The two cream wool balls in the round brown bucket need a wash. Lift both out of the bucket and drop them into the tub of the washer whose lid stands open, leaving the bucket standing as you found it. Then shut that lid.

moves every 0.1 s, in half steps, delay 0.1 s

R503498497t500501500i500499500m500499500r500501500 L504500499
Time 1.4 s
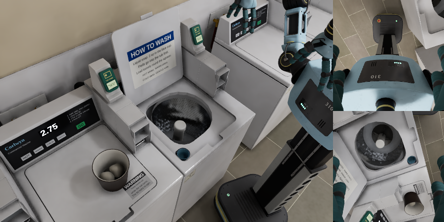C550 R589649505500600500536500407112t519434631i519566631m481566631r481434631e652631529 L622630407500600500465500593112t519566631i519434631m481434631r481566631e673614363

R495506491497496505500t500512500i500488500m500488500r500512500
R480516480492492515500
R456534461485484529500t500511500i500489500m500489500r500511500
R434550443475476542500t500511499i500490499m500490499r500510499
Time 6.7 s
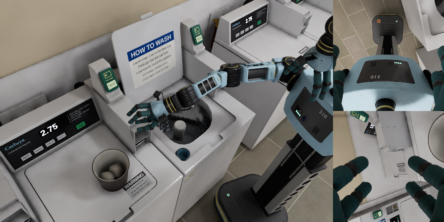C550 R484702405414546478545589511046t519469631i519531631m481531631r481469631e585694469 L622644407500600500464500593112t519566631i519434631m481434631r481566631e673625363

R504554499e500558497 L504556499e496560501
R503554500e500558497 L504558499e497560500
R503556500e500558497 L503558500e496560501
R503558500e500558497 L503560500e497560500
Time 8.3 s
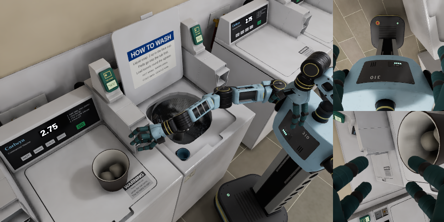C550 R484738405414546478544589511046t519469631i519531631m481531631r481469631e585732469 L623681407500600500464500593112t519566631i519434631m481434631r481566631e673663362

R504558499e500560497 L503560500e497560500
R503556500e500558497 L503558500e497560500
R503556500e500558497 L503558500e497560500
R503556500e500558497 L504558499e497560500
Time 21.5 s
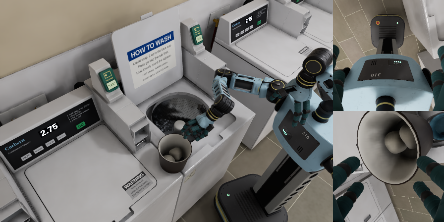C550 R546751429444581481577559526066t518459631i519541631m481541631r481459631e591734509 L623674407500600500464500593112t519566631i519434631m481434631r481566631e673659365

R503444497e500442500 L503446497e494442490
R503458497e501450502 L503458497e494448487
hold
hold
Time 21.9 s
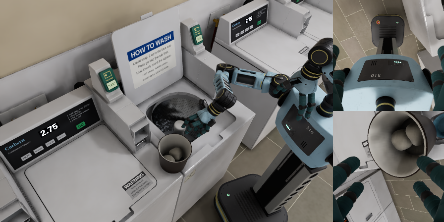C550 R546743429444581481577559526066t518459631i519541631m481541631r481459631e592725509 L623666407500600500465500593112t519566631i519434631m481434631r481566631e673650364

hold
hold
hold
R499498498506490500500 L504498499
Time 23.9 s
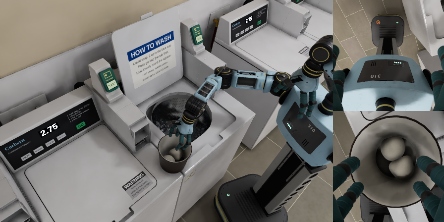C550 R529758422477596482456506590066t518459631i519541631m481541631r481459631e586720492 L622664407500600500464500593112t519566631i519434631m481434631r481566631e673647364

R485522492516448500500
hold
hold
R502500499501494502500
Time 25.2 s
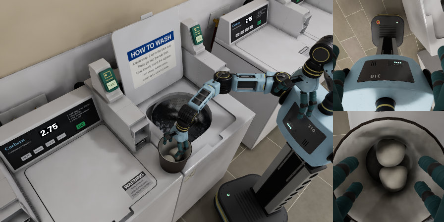C550 R526769420480597485438500579070t518457631i519543631m481543631r481457631e585723488 L622664407500600500464500593112t519566631i519434631m481434631r481566631e673647364

R506592500
R506588500
R506580500
R503572500
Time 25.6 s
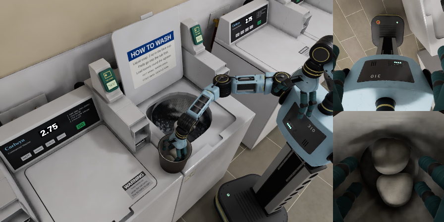C550 R527784420480597485439499579070t518457631i519543631m481543631r481457631e587728488 L622664407500600500464500593112t519566631i519434631m481434631r481566631e673647364

R500562500
R497554497
R493548495
R493540495
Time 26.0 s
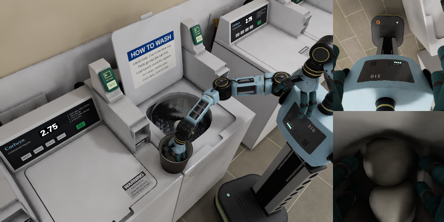C550 R526794420479597485439499579070t518457631i519543631m481544631r481457631e587732486 L623664407500600500464500593112t519566631i519434631m481434631r481566631e673647364

R495528497
hold
hold
hold
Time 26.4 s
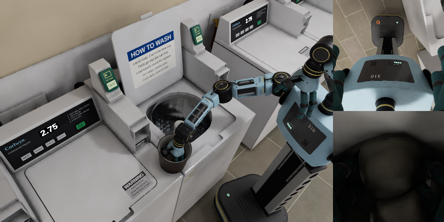C550 R525799420479597485439499579071t518457631i519544631m481544631r481457631e588734484 L623664407500600500464500593112t519566631i519434631m481434631r481566631e673647364

hold
Rt500506500i500493500m500495500r500506500
Rt500501500i500497500m500498500r500503500
Rt500504500i500492500m500493500r500508500
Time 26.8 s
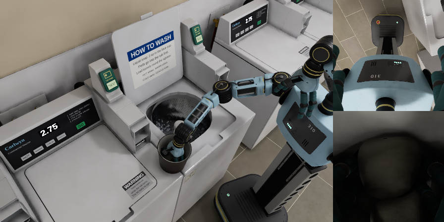C550 R525800420479597485439499579069t518458631i519543631m481543631r481458631e588734484 L623664407500600500464500593112t519566631i519434631m481434631r481566631e673647364

hold
Rt500505500i500491500m500492500r500507500
hold
Rm500495500
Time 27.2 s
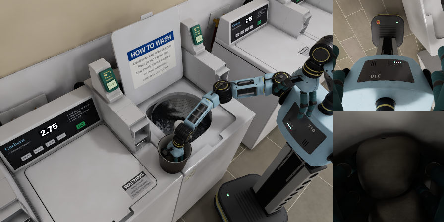C550 R525800420479597485439499579064t518460631i519540631m481539631r481466631e588734484 L623664407500600500464500593112t519566631i519434631m481434631r481566631e673647364

R503496500m500497500
R503492500
R507478502
R511458504
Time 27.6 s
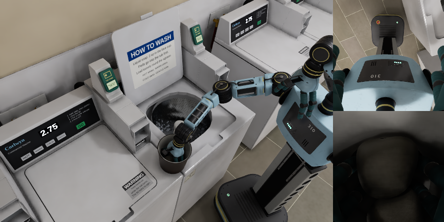C550 R525799420479597485439499579062t518460631i519539631m481538631r481467631e588734484 L622664407500600500464500593112t519566631i519434631m481434631r481566631e673647364

R514434504499500498500
R513418502
R508416501t500507499i500492499m500494499r500503499
R504426499
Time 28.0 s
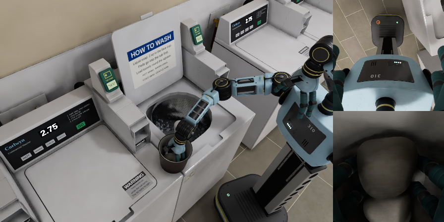C550 R526792420479597484439500579062t518461631i519539631m481536631r481468631e587731487 L622664407500600500464500593112t519566631i519434631m481434631r481566631e673647364

R502450499
hold
R502486499
hold
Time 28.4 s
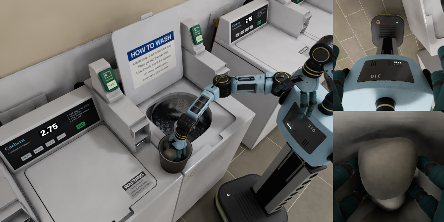C550 R526783420480597484439500579059t518463631i519538631m481531630r481470630e586728488 L622664407500600500464500593112t519566631i519434631m481434631r481566631e673647364

hold
hold
R504474499t500506500i500490499m500497500r500503500
R503446497t500509499i500484498m500492499r500508499
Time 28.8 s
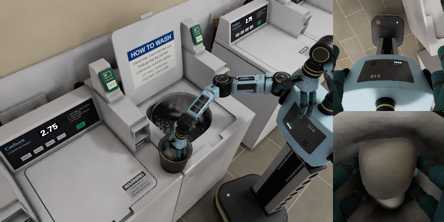C550 R526782420480597484439500579058t518463631i519538631m481531630r481470630e586728488 L622664407500600500464500593112t519566631i519434631m481434631r481566631e673647364

R503410497501500502500t500510499i500483498m500491499r500509499
R504386502t500513498i500480497m500490498r500511498
R512382521503500497500t500514498
R522394544504498492500m500495499r500505499
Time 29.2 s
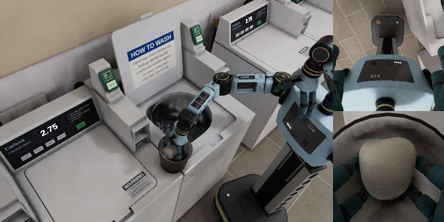C550 R526770420479597485439500579054t518465631i519536631m481522629r481479629e585722489 L622664407500600500464500593112t519566631i519434631m481434631r481566631e673647364

R533422579507498486500t500512499
R545450609509498479500
R552476626511498475500
R558496634511496475500
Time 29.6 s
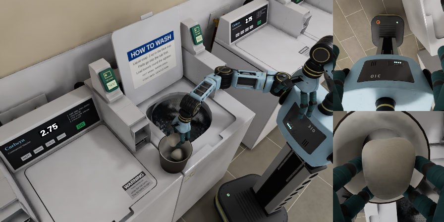C550 R531758432486598487438501579051t518467631i519535631m481521629r481480629e587718499 L623664407500600500464500593112t519566631i519434631m481434631r481566631e673647363

R561516631511496475500
R566534628510498478500
R568550624509498479500
R568562621509498482500
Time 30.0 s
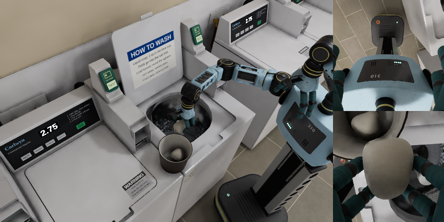C550 R539759449496600491437504578049t518468631i519533631m481521629r481481629e591718510 L622664408500600500464500593112t519566631i519434631m481434631r481566631e673647363

R569568619509498482500
R570572617509498482500
R566578609507498481500
R560584599509498482500
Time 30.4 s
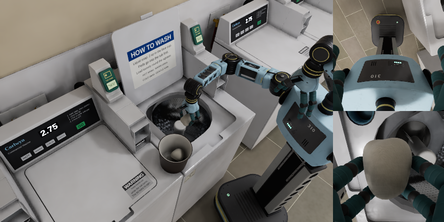C550 R550770470506600496437507578047t518469631i519532631m481520629r481481629e603720526 L622664408500600500464500593112t519566631i519434631m481434631r481566631e673647363

R550592581506498485500
R541596565
R530602548502500493500
R523606533
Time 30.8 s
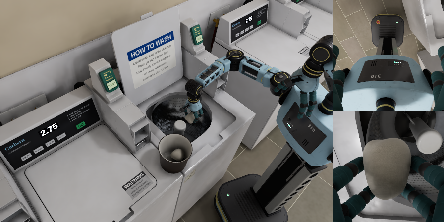C550 R557783481513599499437510577046t518469631i519531631m481520629r481481629e608721531 L623664408500600500464500593112t519566631i519434631m481434631r481566631e673647363

R515612521502500499500
R509618511
R507622505
R504620502
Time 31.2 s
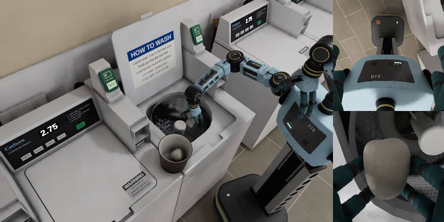C550 R559800486515599499437510577045t518469631i519530631m481520629r481482629e609724531 L622664408500600500464500593112t519566631i519434631m481434631r481566631e673647363

R503604500
R502582499
R504552499
R504528499
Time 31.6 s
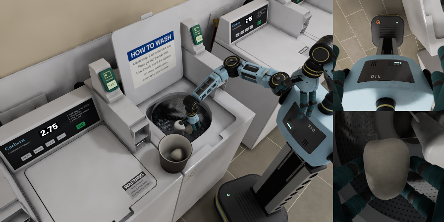C550 R559817486515599499437510577045t518469631i519530631m481520629r481482629e607730528 L622664407500600500464500593112t519566631i519434631m481434631r481566631e673647363

hold
hold
hold
hold
